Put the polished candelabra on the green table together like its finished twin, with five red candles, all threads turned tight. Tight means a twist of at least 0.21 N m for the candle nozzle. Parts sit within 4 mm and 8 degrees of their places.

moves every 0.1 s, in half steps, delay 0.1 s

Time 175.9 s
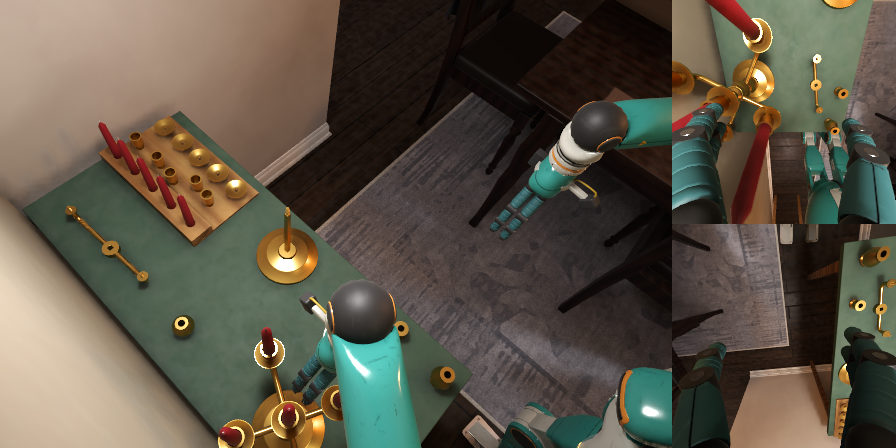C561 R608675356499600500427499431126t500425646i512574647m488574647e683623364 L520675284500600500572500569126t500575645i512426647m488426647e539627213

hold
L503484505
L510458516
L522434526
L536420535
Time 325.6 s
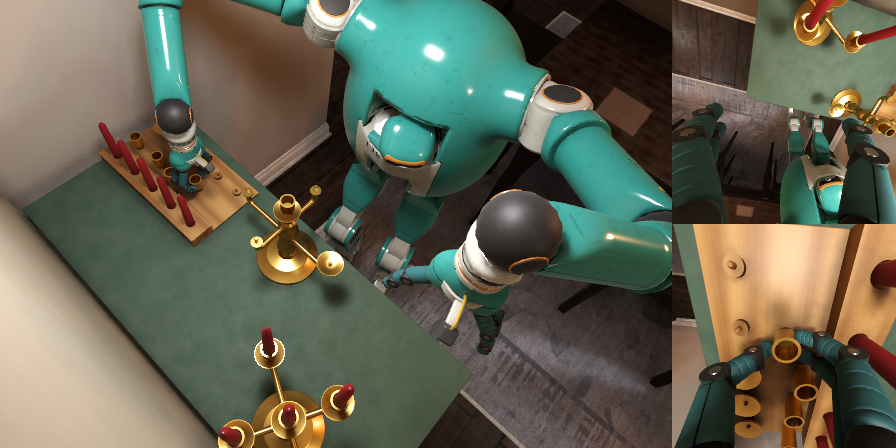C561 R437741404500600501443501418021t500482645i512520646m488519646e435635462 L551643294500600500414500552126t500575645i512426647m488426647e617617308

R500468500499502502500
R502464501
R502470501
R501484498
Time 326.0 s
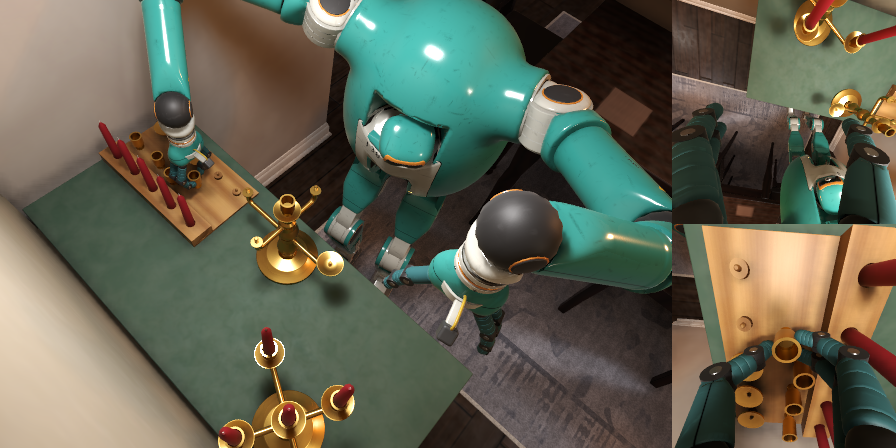C561 R437735404500600500442500419020t500482645i512519646m488519646e437632465 L551643294500600500414500552126t500575645i512426647m488426647e617617308

R498494499
hold
hold
R503476500
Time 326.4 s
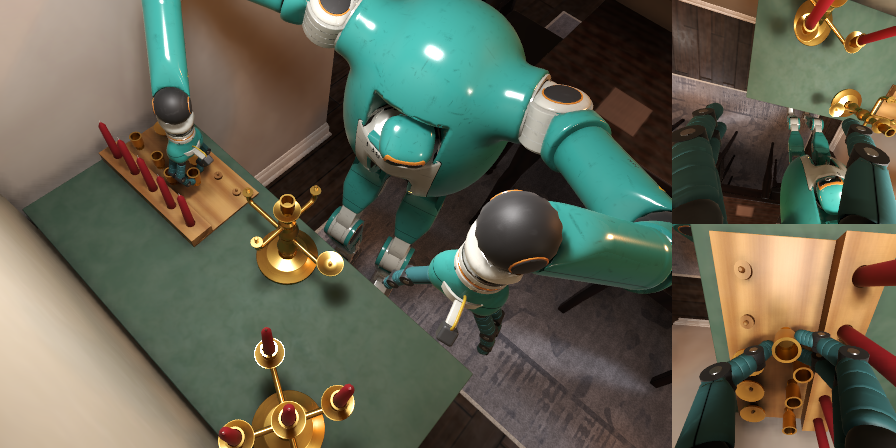C561 R437733404500600500442500419020t500482645i512519646m488519646e437632466 L551643294500600500414500552126t500575645i512426647m488426647e617617308

R508450496500498500500
R517428489498496499500
R531414479500492500500
R540410468500488500500
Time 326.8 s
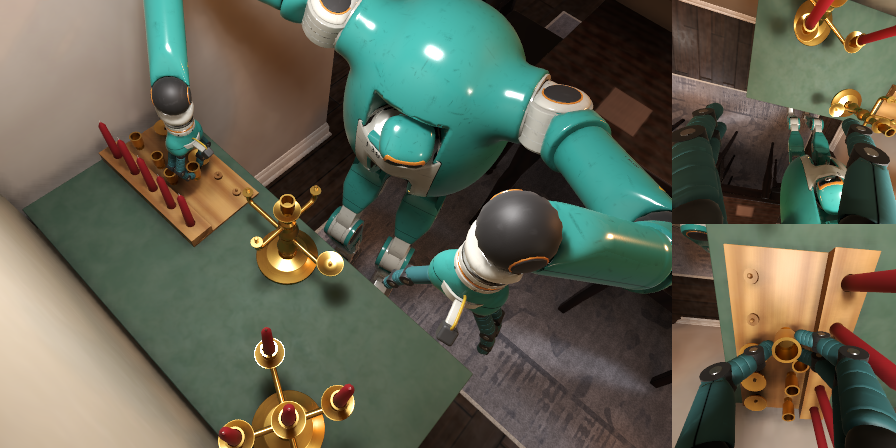C561 R440721402500600499444499417020t500482645i512519646m488519646e439628470 L551643294500600500414500552126t500575645i512426647m488426647e617617308

R549416457500484500500
R552424447500480500500
R551432439501476498500e491484443
R552438432501474498500e491480430
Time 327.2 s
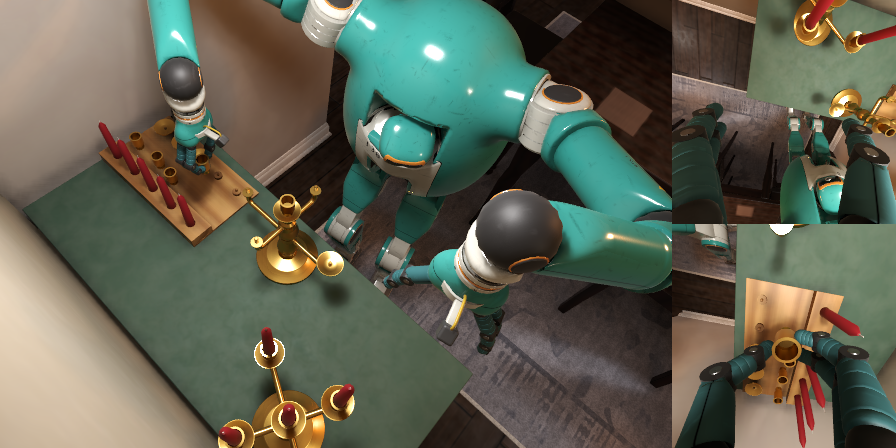C561 R451703392499600499455499411020t500482645i512519646m488519646e438625462 L551643294500600500414500552126t500575645i512426647m488426647e617617308

R553440427500474500500
R553446427500472500500
R554450423500470500500
R557454423500470500500
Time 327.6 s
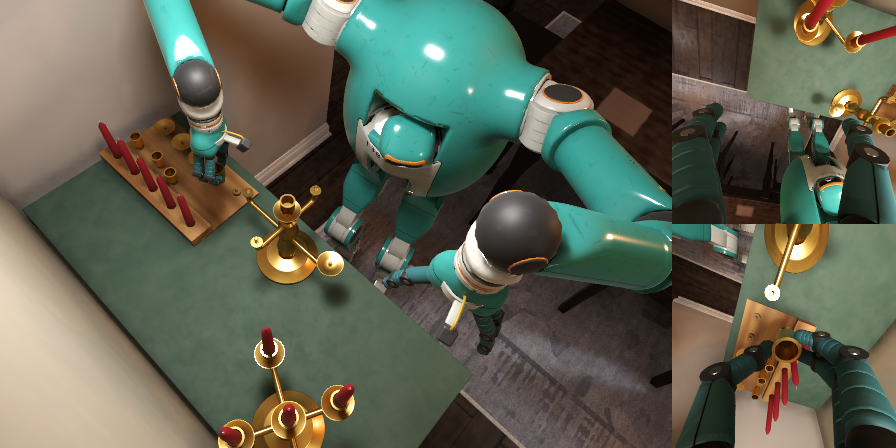C561 R461692379500600500472500404020t500482645i512519646m488519646e437622449 L551643294500600500414500552126t500575645i512426647m488426647e617617308

R560458422500468500500
R564462423500468500500e523482404
R570468426500468500500e529482407
R576476431498466499500e532488412
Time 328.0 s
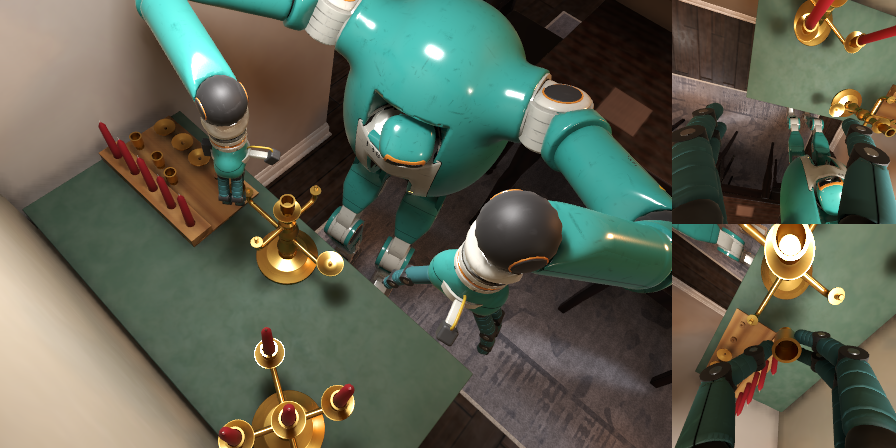C561 R477682360500600500499500400020t500482645i512519646m488519646e442618423 L551643294500600500414500552126t500575645i512426647m488426647e617617308

R582484436498466499500e538490414
R587494443499466502500
R592504449499466502500
R593522458498466499500
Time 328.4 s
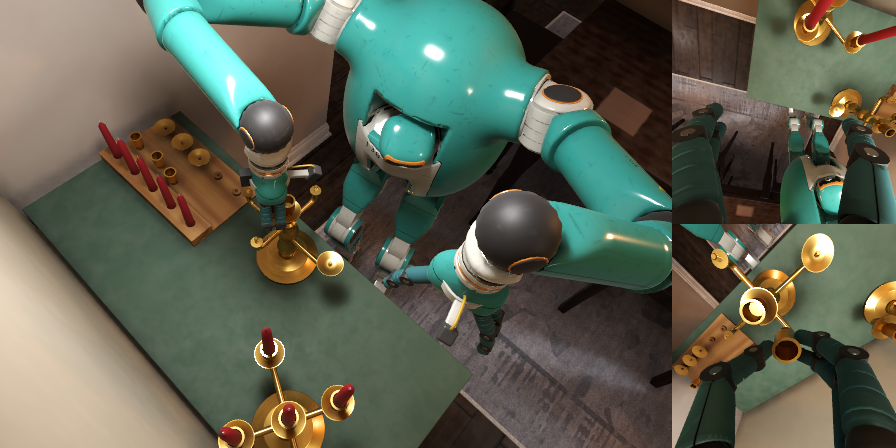C561 R496679346499600500525500403020t500482645i512519646m488519646e451617403 L551643294500600500414500552126t500575645i512426647m488426647e617617308

R589536465498466499500
R577558476498466499500e542522441
R560568485498468499500e531530453
R534562494500476500500
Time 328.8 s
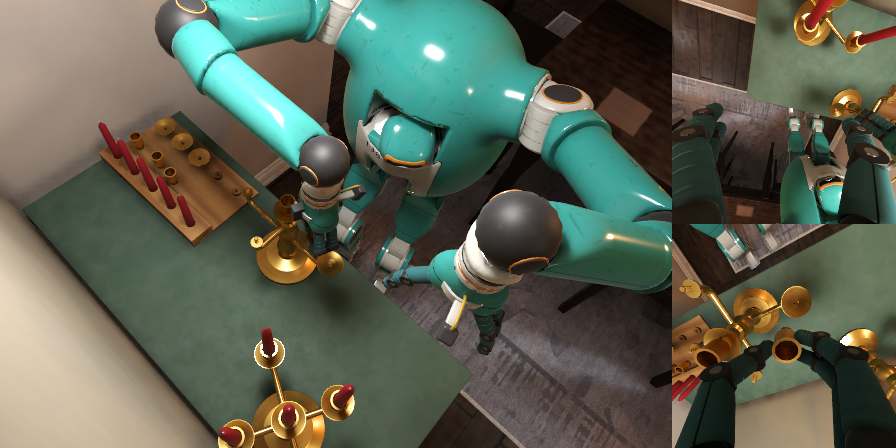C561 R514689340500600500549500413020t500482645i512519646m488519646e460623390 L551643294500600500414500552126t500575645i512426647m488426647e617617308

R514546499500486500500
R503522500498494499500
hold
hold
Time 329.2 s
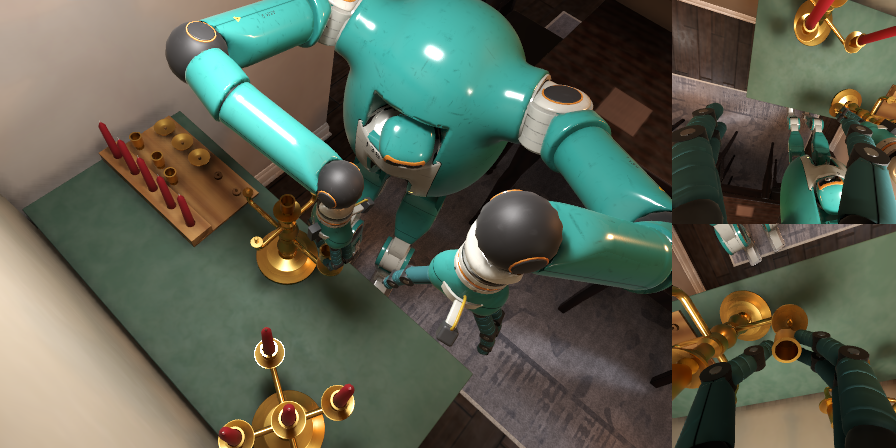C561 R517697339500600499557499418020t500482645i512519646m488519646e461627388 L551643294500600500414500552126t500575645i512426647m488426647e617617308

hold
R500500500
R503502500
R507506501
R510508501
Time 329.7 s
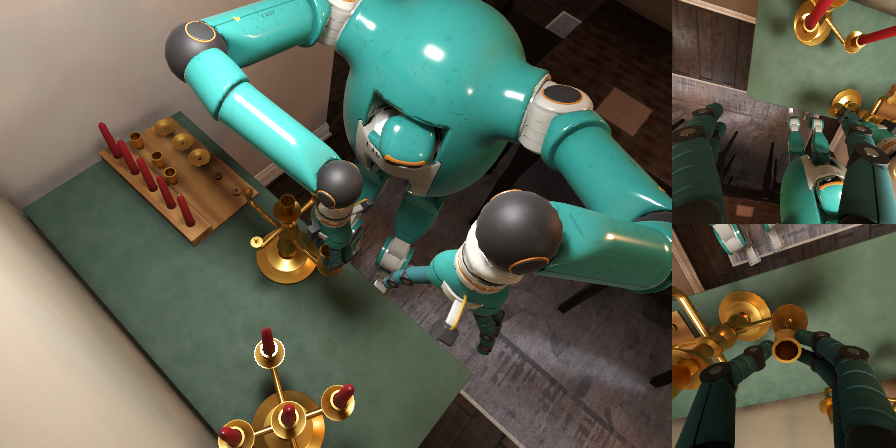C561 R517697339500600499557499418020t500482645i512519646m488519646e461627387 L551643294500600500414500552126t500575645i512426647m488426647e617617308

R510506501
R507506501
R507506501
R507508501500498500500
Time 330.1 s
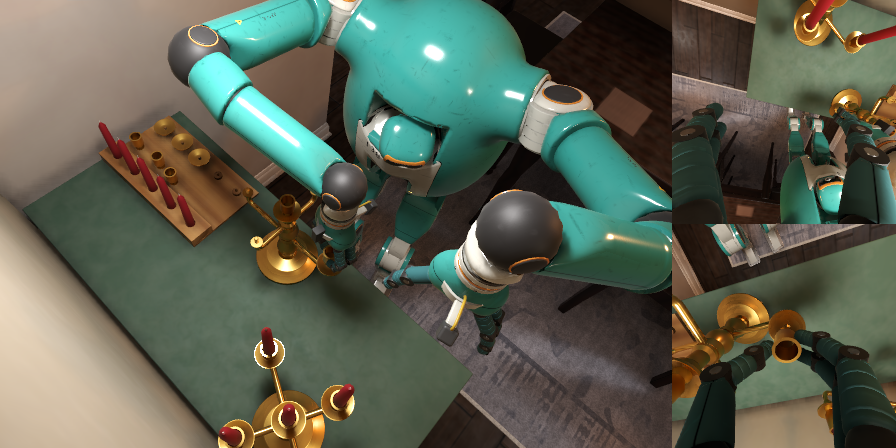C561 R519699339500600499557499418020t500482645i512519646m488519646e462627386 L551643294500600500414500552126t500575645i512426647m488426647e617617308

R506510500
R500510500
R498510499
R500510500
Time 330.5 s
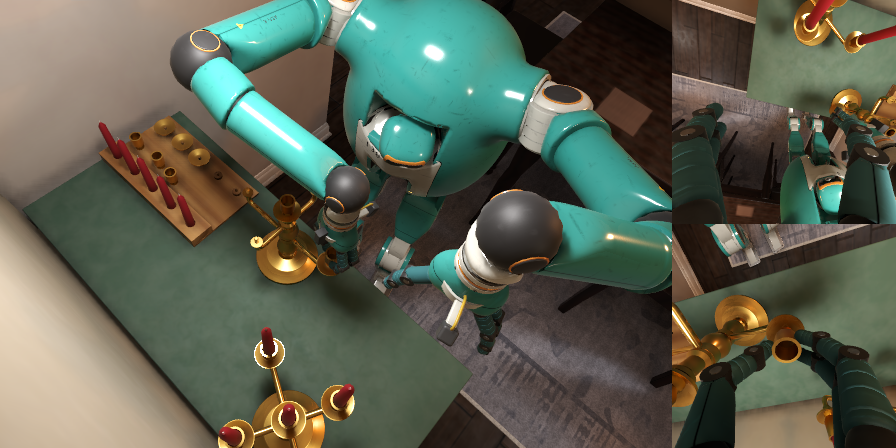C561 R520701339500600499557499418020t500482645i512519646m488519646e462629386 L551643294500600500414500552126t500575645i512426647m488426647e617617308

R500510500
R500510500
hold
R500500500
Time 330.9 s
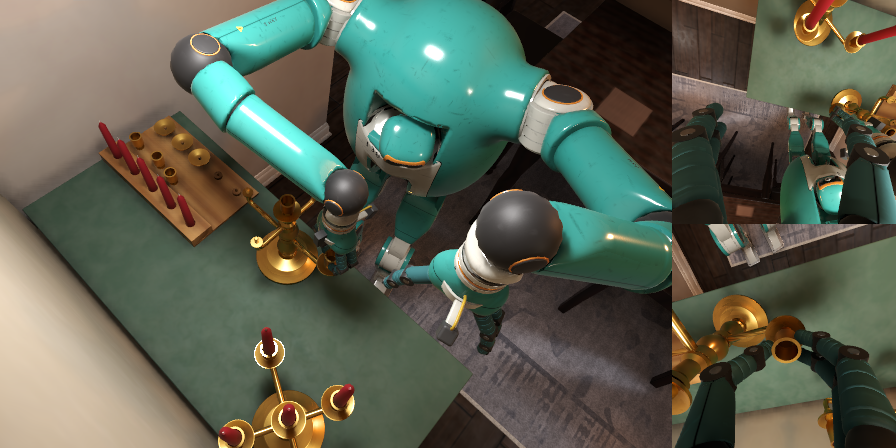C561 R520703339500600499557499418020t500482645i512519646m488519646e462630385 L551643294500600500414500552126t500575645i512426647m488426647e617617308

hold
R500500500
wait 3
R500500500500546500500
R502500501500590500500
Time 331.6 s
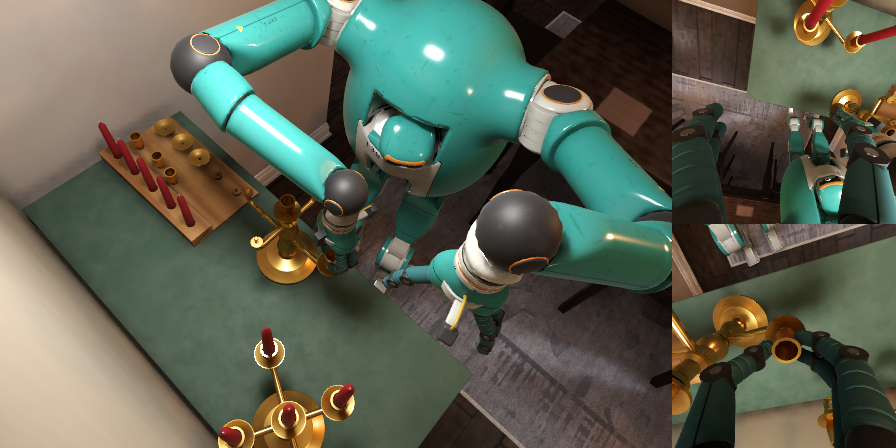C561 R520703339500600499546499411020t500482645i512519646m488519646e462630385 L551643294500600500414500552126t500575645i512426647m488426647e617617308

R502500501500606500500
R503500500500608500500e507484498
R501500498500608500500
R501500498500608500500
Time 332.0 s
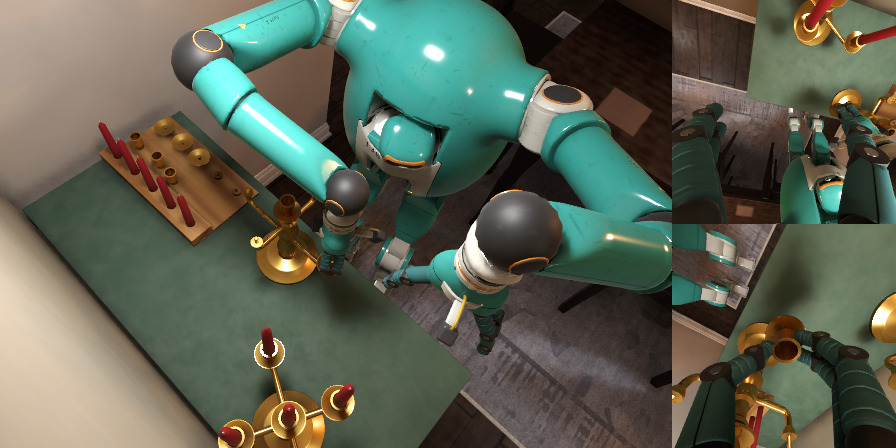C561 R521703339500600500468500405020t500482645i512519646m488519646e463627385 L551643294500600500414500552126t500575645i512426647m488426647e617618308

R501500498499608502500
R500500497499608502500e507482501
R500500497498608499500
R500500497498608499500
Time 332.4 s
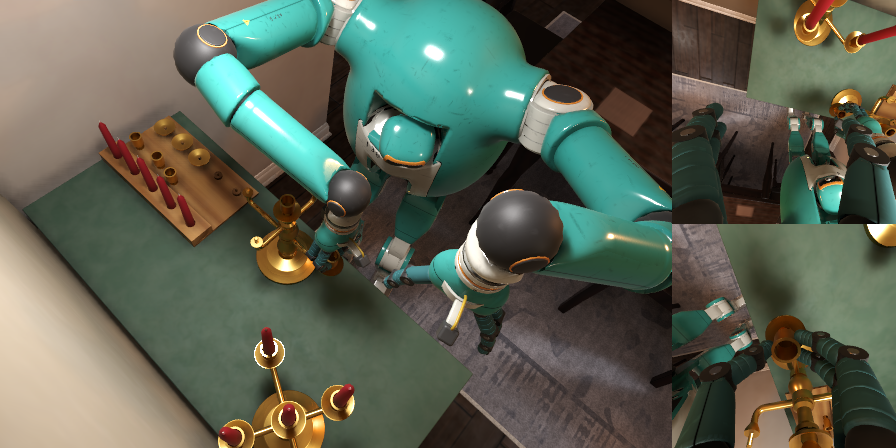C561 R521703339500600499409500458020t500481645i512519646m488519646e465624385 L551643294500600500414500552126t500575645i512426647m488426647e617617308

R497500497500608500500e507482501
R497500497500608500500
R497500497499608502500
R497500497499608502500
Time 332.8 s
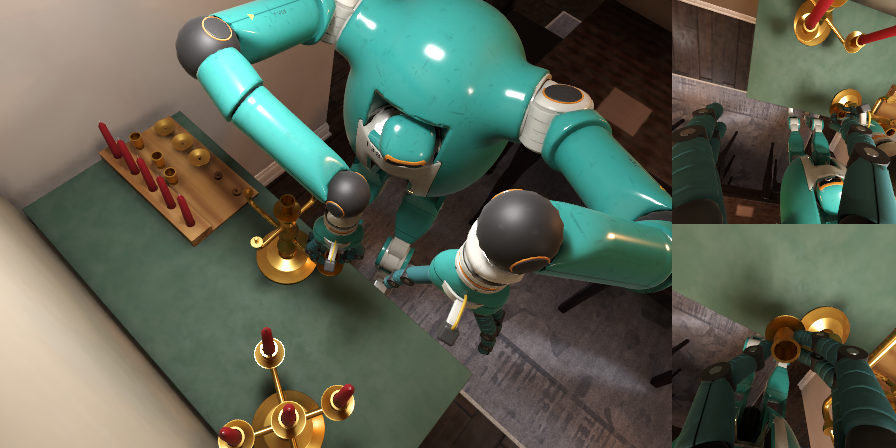C561 R521703339500600499404501528020t500481645i512519646m488519646e466622385 L551643294500600500414500552126t500575645i512426647m488426647e617617308

R496500499500608500500e510480501
R496500499500608500500
R496500499500608500500
R494498500500608500500
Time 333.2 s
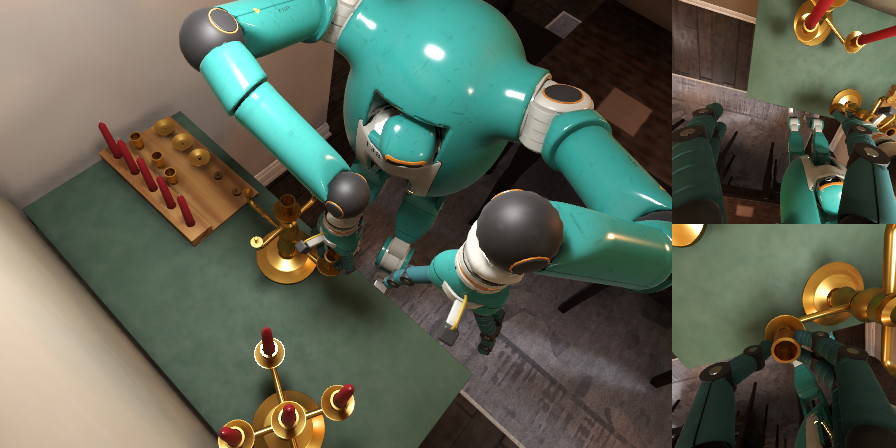C561 R521703338500600499463501593020t500481645i512519646m488519646e468617385 L551643294500600500414500552126t500575645i512426647m488426647e617617308

R494498500500608500500e516474500
R494500500500608500500
R496498502499608502500
R495498503500608500500
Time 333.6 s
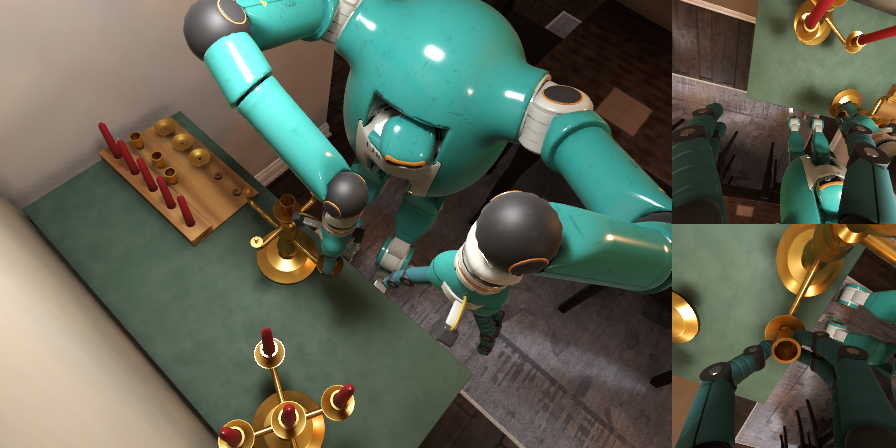C561 R520703338500600499543501590020t500481645i512519646m488519647e471612385 L551643294500600500414500552126t500575645i512426647m488426647e617617308

R495500503500608500500
R495498503502608501500
R496498505502608501500e523468504
R497498503500608500500
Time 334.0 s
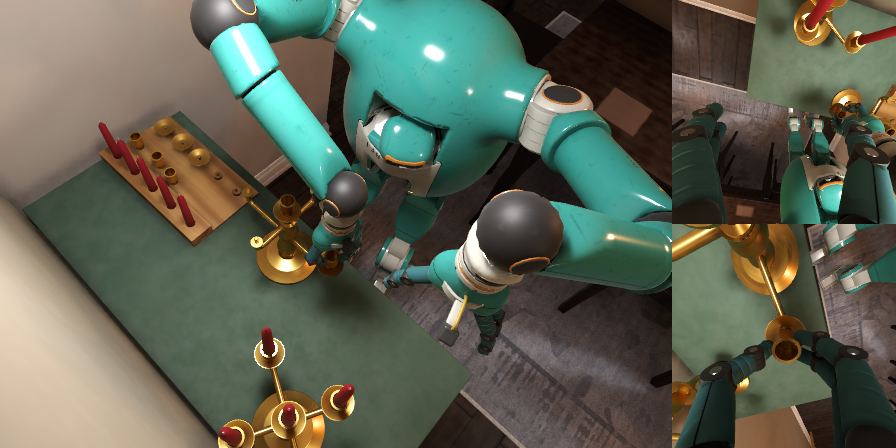C561 R520703338500600499595500531020t500482645i512519647m488519647e475607386 L551643294500600500414500552126t500575645i512426647m488426647e617617308

R497498503500608500500
R499498504500600500500t500511496i500489496m500489496
R497498503500562500500
R499498502500522500500
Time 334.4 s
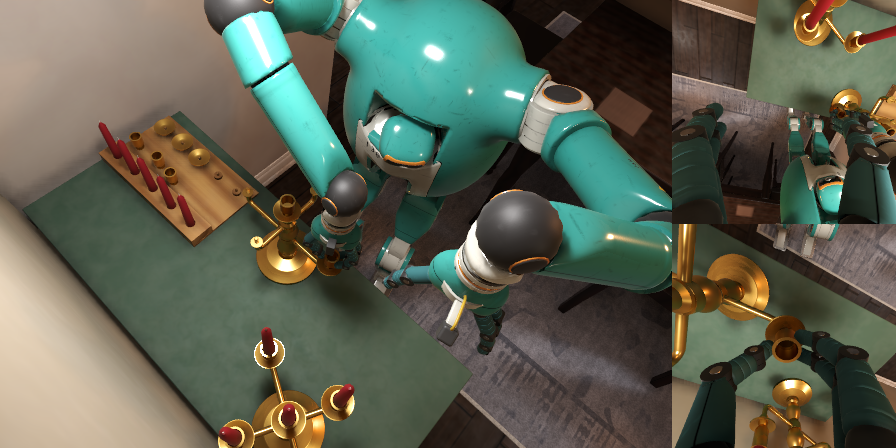C561 R520703339500600499594499466020t500482645i512519647m488519647e480602386 L551643294500600500414500552126t500575645i512426647m488426647e617617308

hold
hold
R499498502500496500500t500508497i500492497m500492497
R499498502500486500500t500503499i500497499m500497499
R499500502502450501500t500499500i500501500m500501500
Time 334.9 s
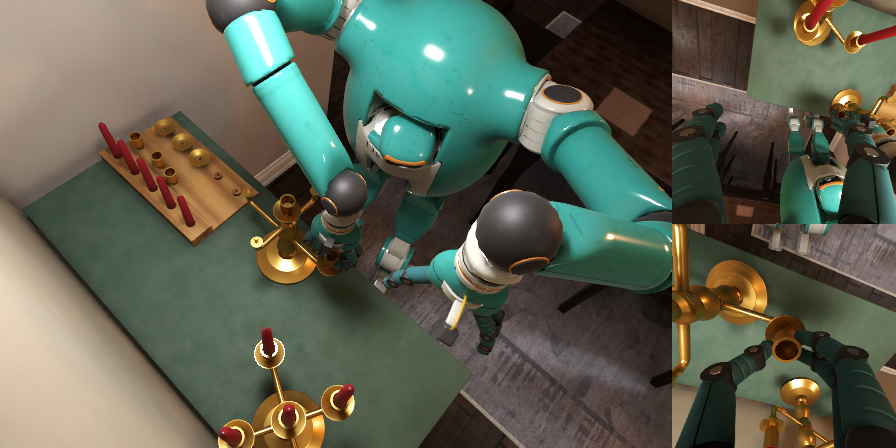C561 R520703339500600499594499466021t500482645i512520647m488520647e479602386 L551643294500600500414500552126t500575645i512426647m488426647e617617308

R497500500502412501500t500498500i500502500m500502500
R498500499500396500500t500497500i500503500m500503500
R500500500500392500500t500497500
R500500500500392500500
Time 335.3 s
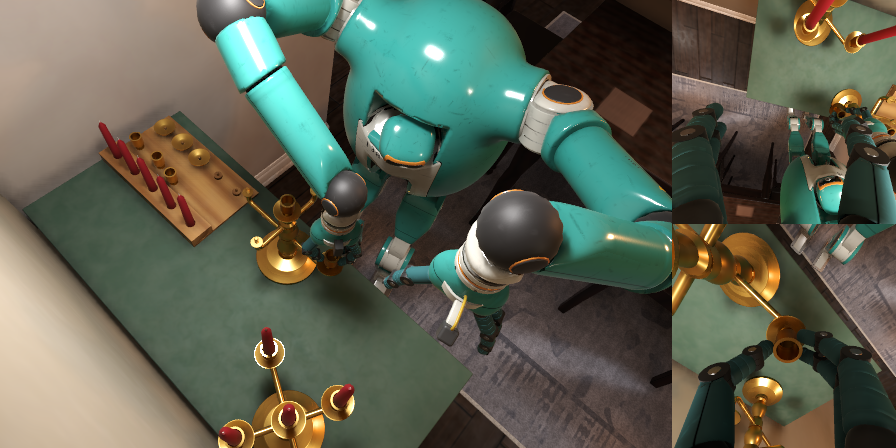C561 R520703339500600499596500529027t500479645i512523647m488523647e474608386 L551643294500600500414500552126t500575645i512426647m488426647e617617308

R501500498500392500500
R504500498502394501500e491520495
R503500497502394501500t500499500
R503500500500392500500i500499500
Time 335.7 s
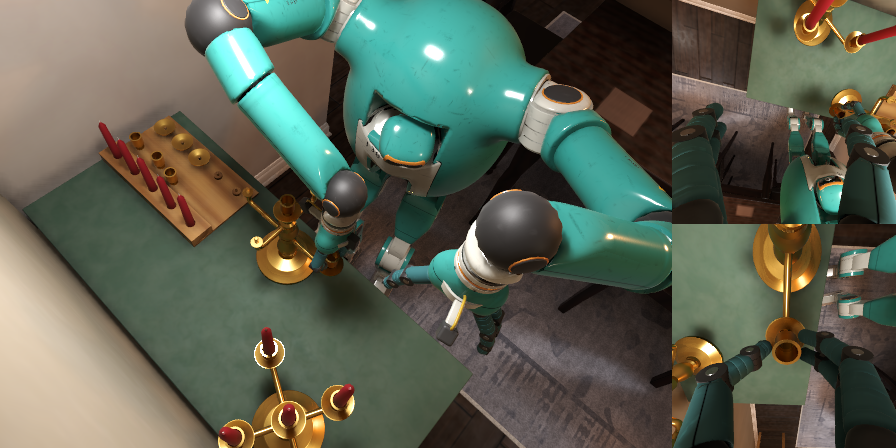C561 R520703338500600499545501589029t500478645i512524647m488524647e471613385 L551643294500600500414500552126t500575645i512426647m488426647e617617308

R502500501500392500500t500499500
R502500501500394500500t500499500
R503500500500394500500e490518499
R503500500500392500500
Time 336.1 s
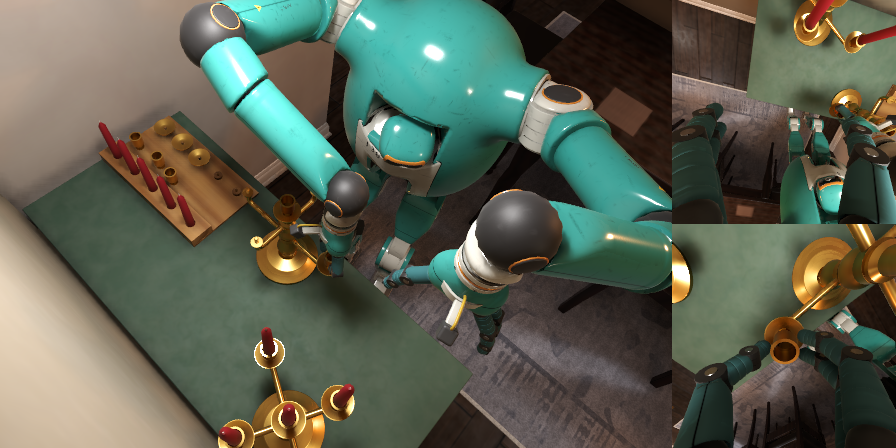C561 R520703338500600499467501594030t500476646i512523647m488524647e468618385 L551643294500600500414500552126t500575645i512426647m488426647e617617308

R502500501502392501500
R502500501502392501500e494514498
R502502501500394500500
R502500501501394498500
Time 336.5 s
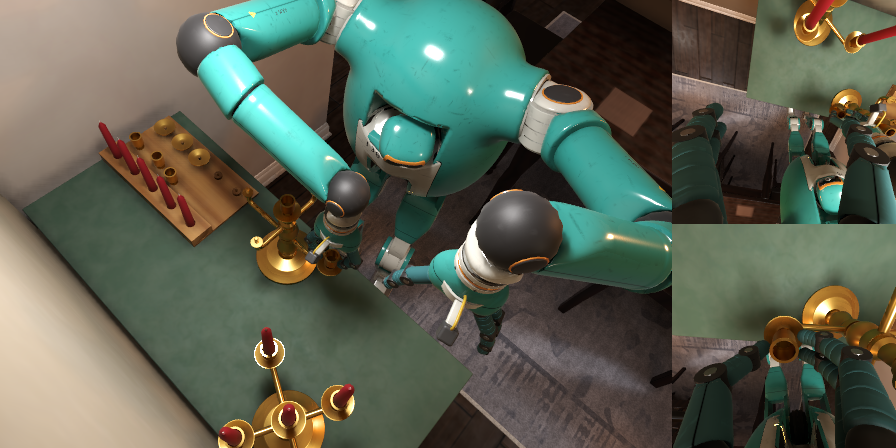C561 R521703339500600499408500540030t500476646i512523647m488524647e466621385 L551644294500600500414500552126t500575645i512426647m488426647e617618307

R500498500502392501500
R500500500500392500500e497510500
R500500503500394500500
R500500503500394500500
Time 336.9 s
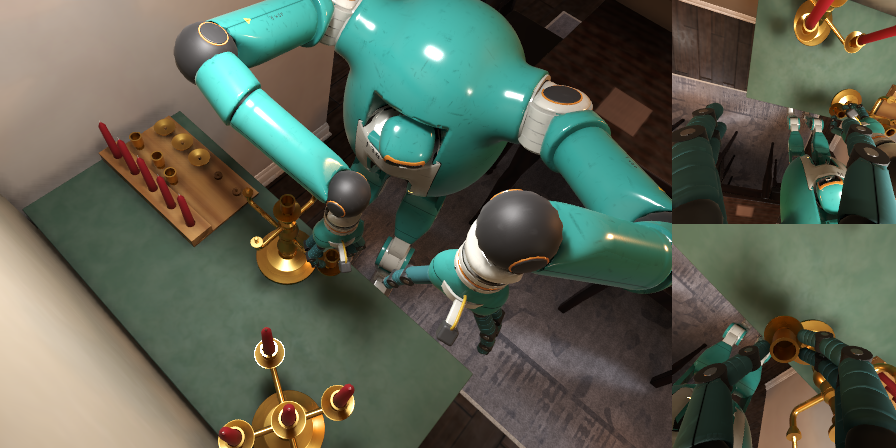C561 R521703339500600499408500462030t500476646i512523647m488524647e465624385 L551643294500600500414500552126t500575645i512426647m488426647e617617308

R499504502502392501500
R497500500502392501500
R499500502501394498500e493510502
R499500502501394498500
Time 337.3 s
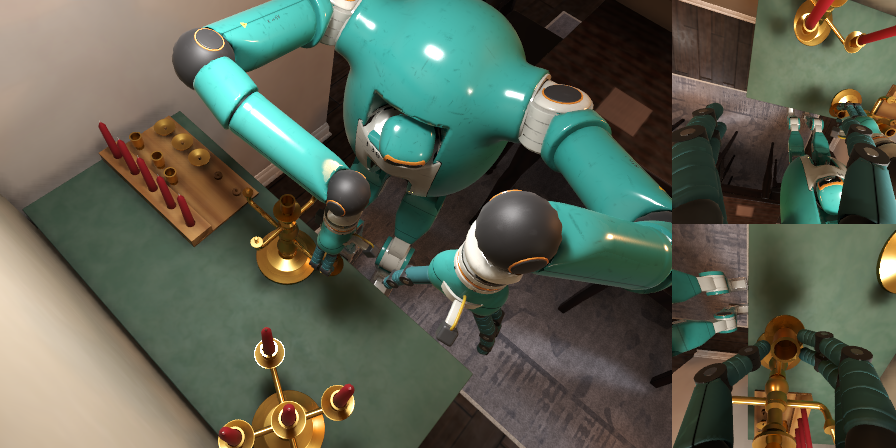C561 R521703339500600499464499407030t500476646i512523647m488524647e463628385 L551643294500600500414500552126t500575645i512426647m488426647e617617308

R497500500500392500500
R498500499500392500500
R498500499500400500500e500506500
R500500500502438501500
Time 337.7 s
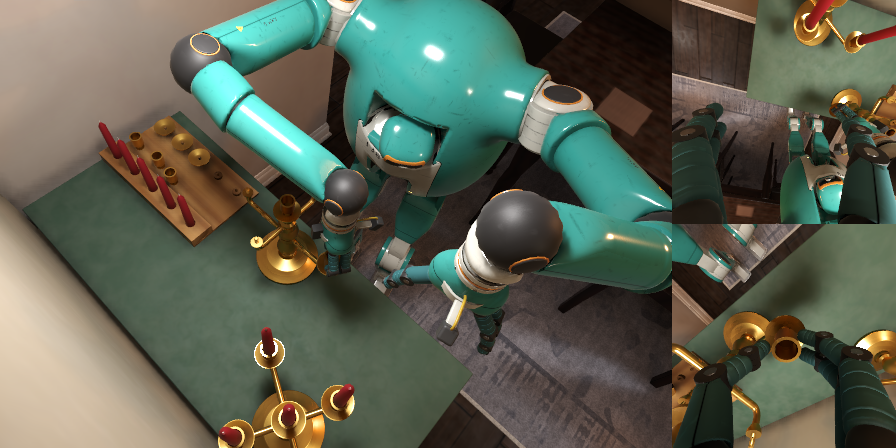C561 R520703339500600499542499409030t500476646i512523647m488524647e462630385 L551643294500600500414500552126t500575645i512426647m488426647e617617308

hold
R500502500500498500500
hold
Rt500504500i500495500m500495500
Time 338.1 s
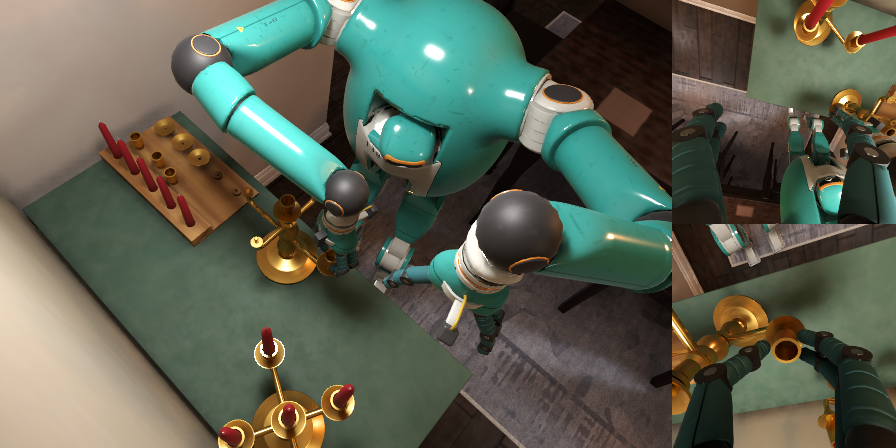C561 R520703339500600499558499418030t500476646i512523647m488524647e462630385 L551643294500600500414500552126t500575645i512426647m488426647e617617308

Rt500505500
R500500500500502500500t500505500i500494500m500494500
R500500500500506500500t500505500i500500499m500494500
R499500502500516500500t500503499i500496499m500497499
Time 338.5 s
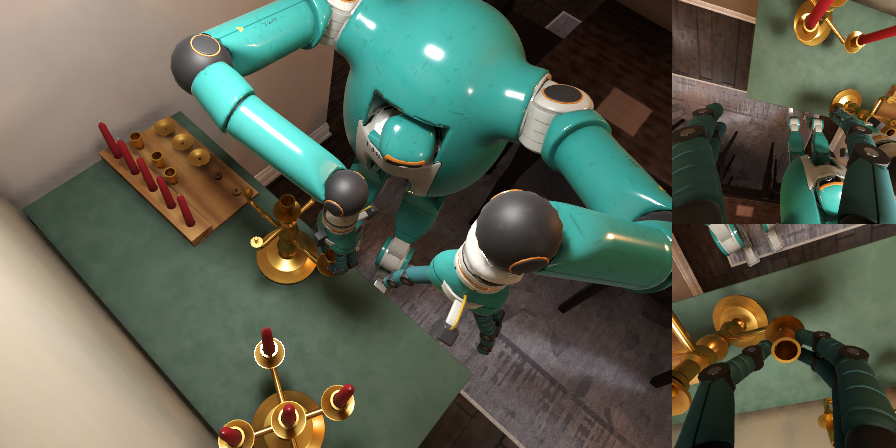C561 R520703339500600499557499418023t500480646i512520647m488520647e462630385 L551643294500600500414500552126t500575645i512426647m488426647e617617308

R500500503500552500500t500508496i500492497m500494497
R502500501500588500500t500511495i500489496m500491496
R502500501500602500500t500508497i500491497m500493497
R503498500500606500500i500492498e506482500
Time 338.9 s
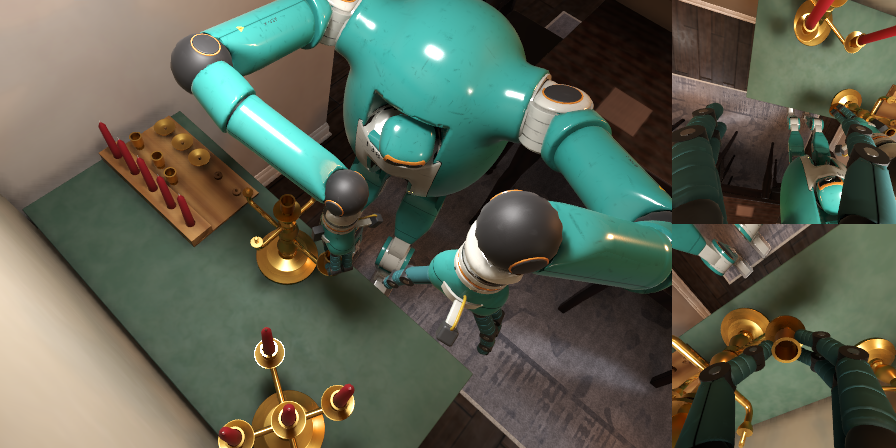C561 R520703339500600499513499401020t500482645i512519646m488519646e463629385 L551643294500600500414500552126t500575645i512426647m488426647e617617308

R501498498500608500500m500493498
R501498498499608502500t500509497
R501498498499606502500t500510496i500491497m500492497
R501498498498606499500t500511496e504484501
